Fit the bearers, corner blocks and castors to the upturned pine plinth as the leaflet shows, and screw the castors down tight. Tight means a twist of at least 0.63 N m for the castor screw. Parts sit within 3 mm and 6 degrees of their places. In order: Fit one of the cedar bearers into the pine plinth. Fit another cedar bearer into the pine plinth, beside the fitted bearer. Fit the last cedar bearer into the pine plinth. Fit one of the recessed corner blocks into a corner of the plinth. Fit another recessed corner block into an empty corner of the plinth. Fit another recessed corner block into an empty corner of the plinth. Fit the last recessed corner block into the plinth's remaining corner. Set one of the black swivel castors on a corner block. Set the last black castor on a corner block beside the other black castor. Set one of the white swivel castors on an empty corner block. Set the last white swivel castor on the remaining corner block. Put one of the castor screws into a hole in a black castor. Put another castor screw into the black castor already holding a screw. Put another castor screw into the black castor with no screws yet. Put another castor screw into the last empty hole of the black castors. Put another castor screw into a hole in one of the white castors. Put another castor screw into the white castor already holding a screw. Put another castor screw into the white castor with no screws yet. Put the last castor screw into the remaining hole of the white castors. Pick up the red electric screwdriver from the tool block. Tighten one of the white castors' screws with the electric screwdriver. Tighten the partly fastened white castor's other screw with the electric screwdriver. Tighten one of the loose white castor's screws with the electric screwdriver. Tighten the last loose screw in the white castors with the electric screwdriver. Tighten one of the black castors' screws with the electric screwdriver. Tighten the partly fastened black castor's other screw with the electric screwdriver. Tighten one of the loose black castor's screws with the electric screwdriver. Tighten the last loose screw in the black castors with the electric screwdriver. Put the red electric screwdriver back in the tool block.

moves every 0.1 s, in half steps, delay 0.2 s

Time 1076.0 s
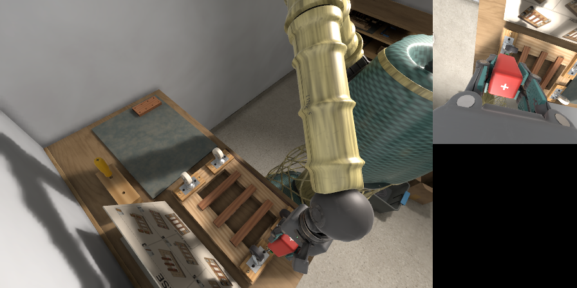C554 R556640275499600498431501572042e549530384

hold
hold
hold
R502500502
R502504502
hold
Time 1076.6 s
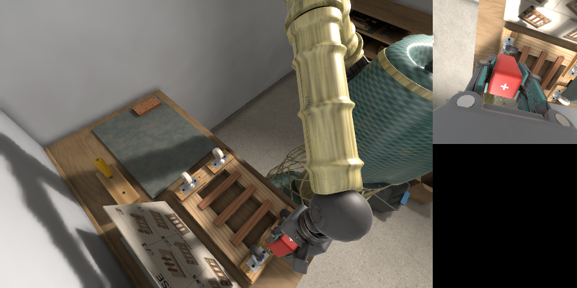C554 R556641275499600498431501572042e549530384

hold
hold
R500502502
R500506502
R500510500
R502512500
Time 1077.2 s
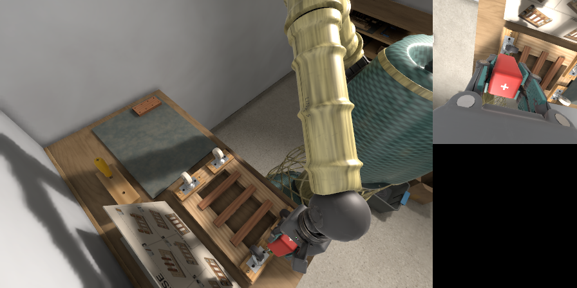C554 R556642275499600498431501572042e549530384

R500514500
R500514500
hold
hold
hold
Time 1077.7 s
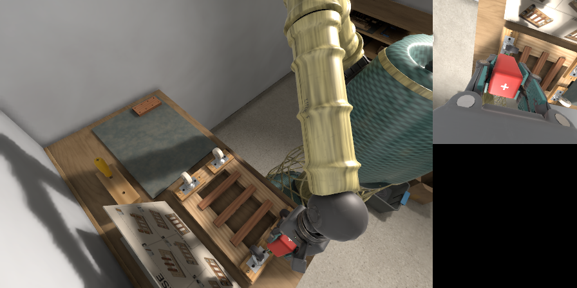C554 R556643275499600498430501572042e548531383

hold
R500516500
hold
R500514500
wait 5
R500516500500500500500
R500516500500492500500
R500514500500490500500
hold
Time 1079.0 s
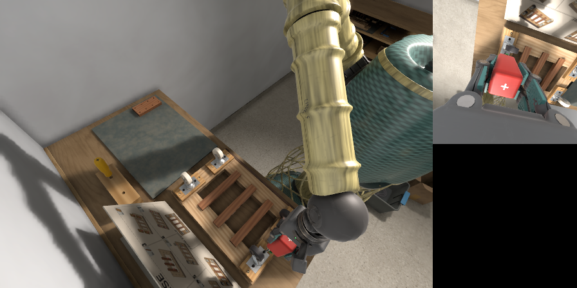C554 R556643275499600497428501569042e548531384

R500514500500502500500
R500514500500512500500
R500516500500514500500
R500516500500510500500
hold
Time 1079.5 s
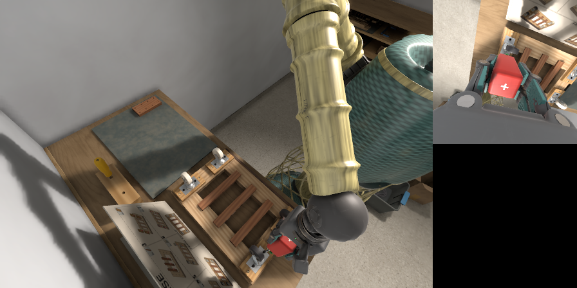C554 R556643275499600498428501570042e549531383

R500514500
hold
hold
hold
R502512502
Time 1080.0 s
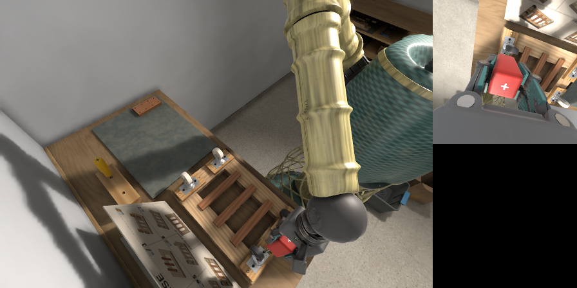C554 R556643275499600498429501570042e549531383

hold
hold
hold
hold
R502512500
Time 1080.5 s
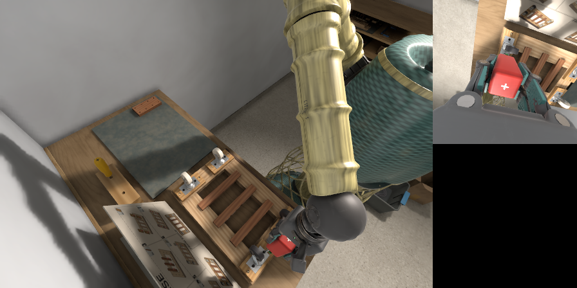C554 R556644275498600497429501571042e549531383

hold
R502514500
hold
hold
R502514500
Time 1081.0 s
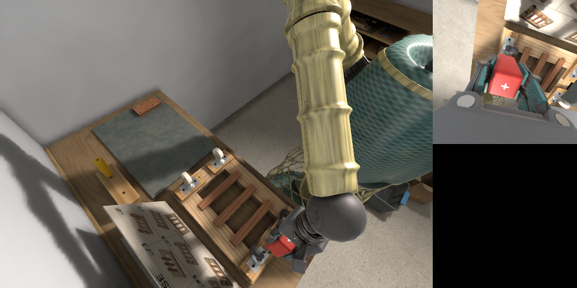C554 R556644275498600497429501571042e549531383

hold
R502514500
hold
R502514500
hold
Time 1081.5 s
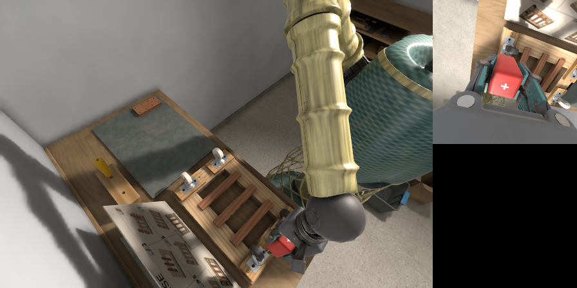C554 R556644275498600498429501571042e549531383

R502514500
hold
R502514500
R502514500
R502514500
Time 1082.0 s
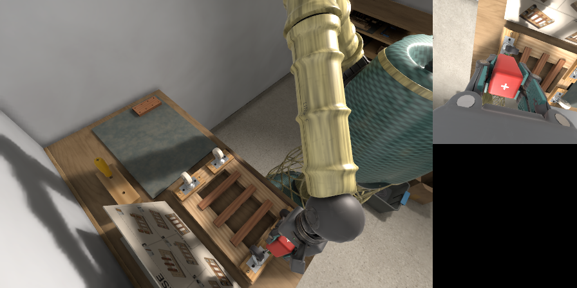C554 R556645275498600497429501570042e549531383

R502514500
R502514500
hold
R502514500
R502514500
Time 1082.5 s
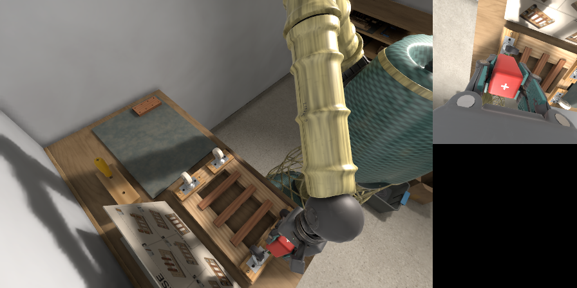C554 R556645275498600497429501570042e549531382

R502514500
hold
R502514500
R502514500
R502514500
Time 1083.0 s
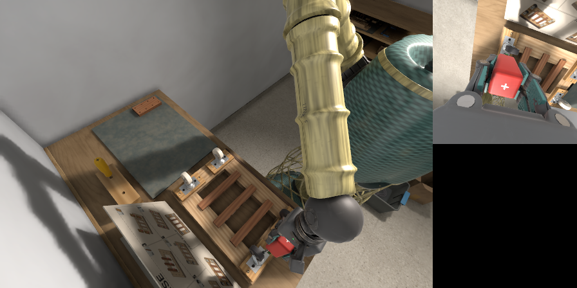C554 R556646275498600497429501570042e549531382

hold
hold
R500516500
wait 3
R502514500
hold
hold
R500508500
R500502500
R500500500500498498500
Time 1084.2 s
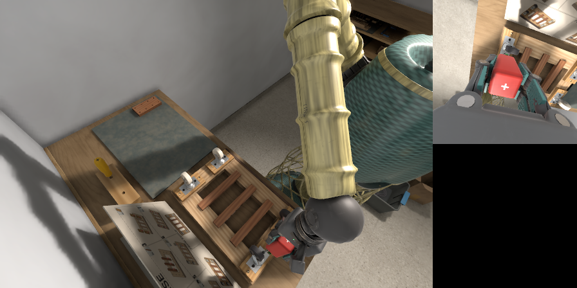C554 R556646275498600498429500570043e549531382

R502498500500490500500
R502494500500490500500
R502490500
hold
hold
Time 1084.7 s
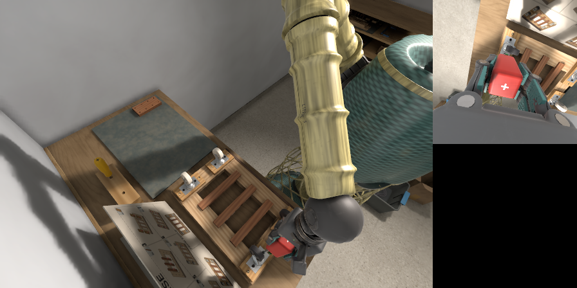C554 R556645275499600498425501566043e548531383

hold
R500488500
R500472500
R498448498e504488516
R496430496500502500500e506486517
R484424486500504500500e509486511
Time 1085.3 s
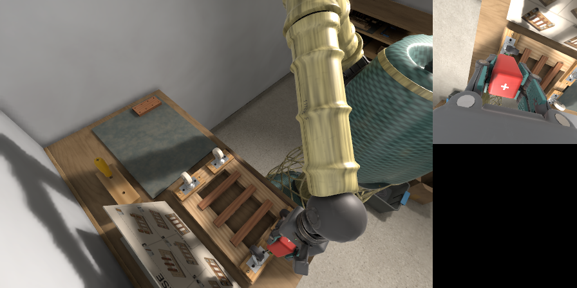C554 R556641275499600498425501566043e549530385

R475432475500506500500e510490499
R468460467500508500500e504502483
R466492466500508502500e499514474
R468532469500506502500
R475554475498506500500
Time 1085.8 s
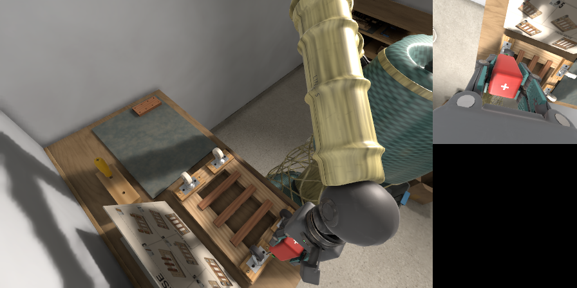C554 R550626269499600498428501570043e550529383

R484554486
R496542496
R500528502500500502500
R502518500
R502510500
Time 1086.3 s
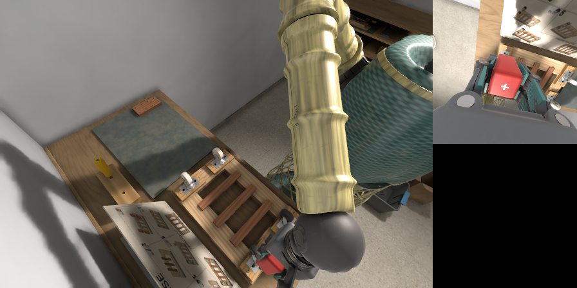C554 R545638265499600498431501572043e548534377

R500508500e492508501
R500504502
hold
R500498500
hold
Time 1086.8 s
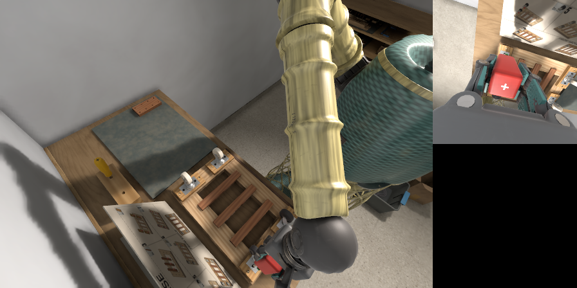C554 R545641265498600498431500572043e547536377

hold
R502500500
R504502500
hold
hold
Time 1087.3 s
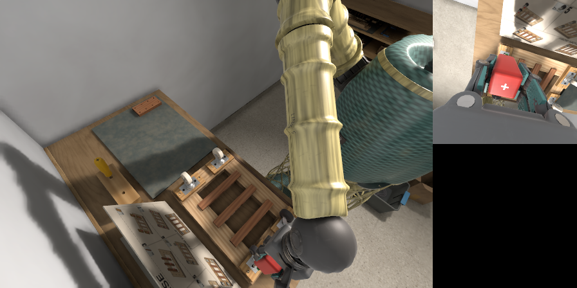C554 R546642265498600498431500572043e547536377

R500498500
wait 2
R500500500
R500506500
R500510500
R500512500
R500514500
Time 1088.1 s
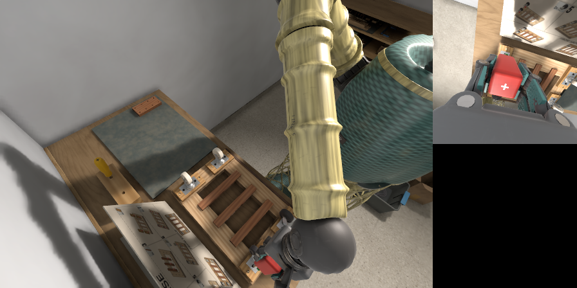C554 R546643265498600498431500572042e547536376

hold
R500516500
hold
hold
hold
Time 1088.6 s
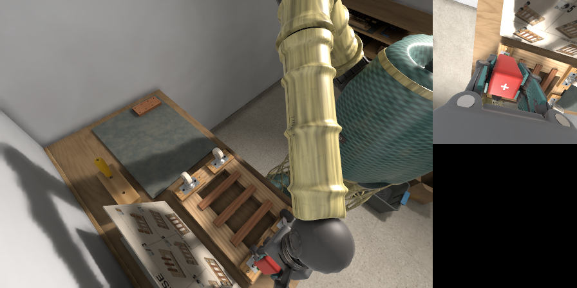C554 R546643265498600498431500572042e547536376

hold
hold
R500514500
R500516500
hold
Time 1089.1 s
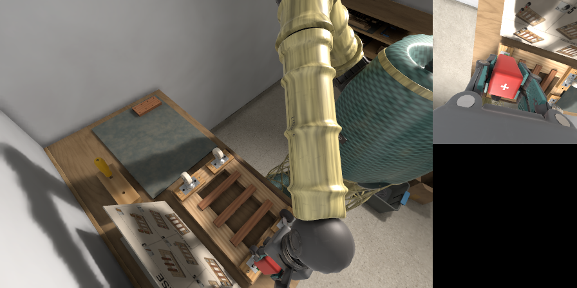C554 R546643265498600497430500571042e547537376

R500514500
hold
hold
hold
hold
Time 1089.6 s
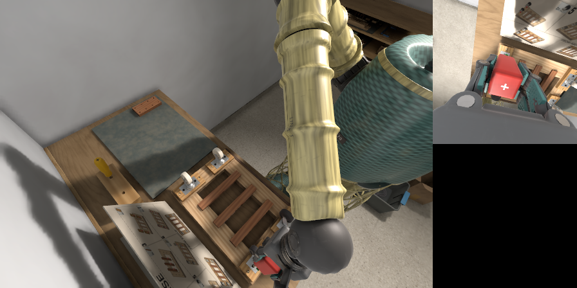C554 R545644265498600498429501571042e547537376

R502512500
R502512500
R502514500
hold
R502514500
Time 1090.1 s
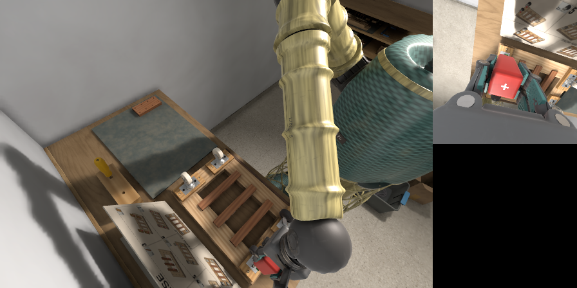C554 R545644265498600497429501571042e547537376

hold
R502514500
hold
R502514500
hold
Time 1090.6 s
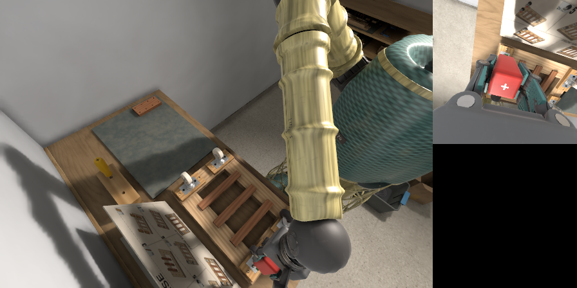C554 R545644265498600497429501571042e547537376

R502514500
hold
R502514500
R502514500
hold
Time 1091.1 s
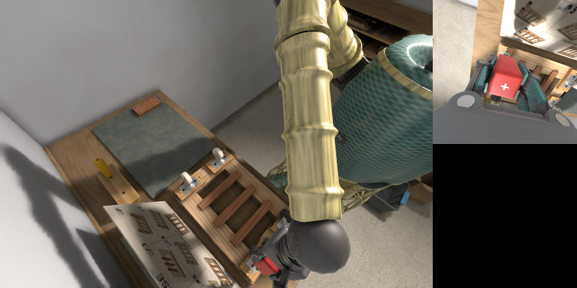C554 R545645265498600497429501571042e547537376

R502514500
R502514500
R502514500
hold
R502514500
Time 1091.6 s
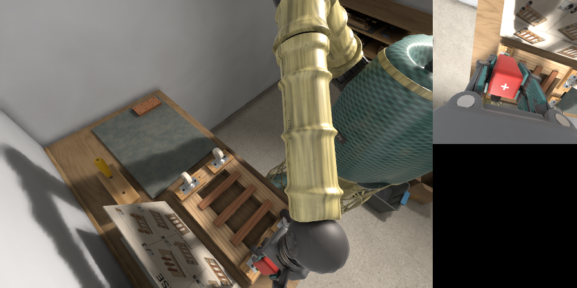C554 R545645265498600497429501571042e547538375

R502514500
R502514500
hold
R502514500
R504514500
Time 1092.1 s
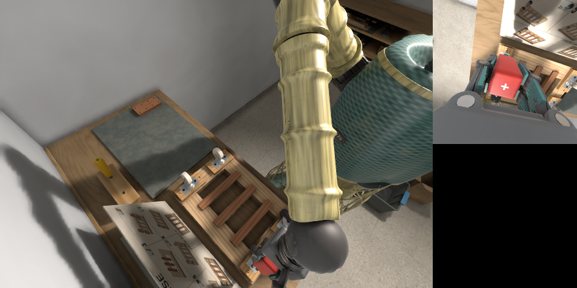C554 R545646265498600497429501571042e547538375

R504514500
R502516500
hold
hold
hold
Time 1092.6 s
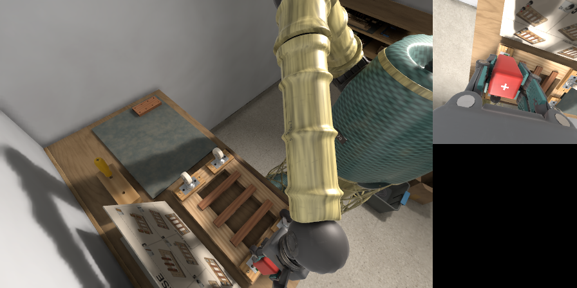C554 R545646265498600497429500570042e547538375

hold
R502514500
hold
R502516500
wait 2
R500508500
R500500500500504498500
R500498500500498498500
R502498500500490500500
R502494500500490500500
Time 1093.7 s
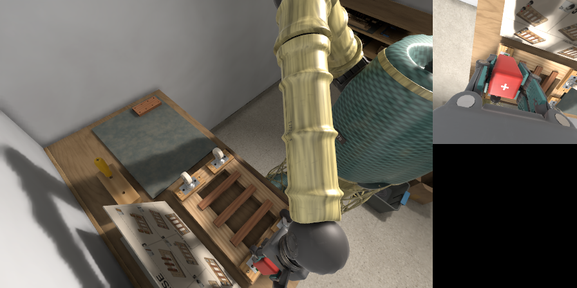C554 R545646264498600498428500570042e547538375

R500490500
hold
hold
hold
R502486500
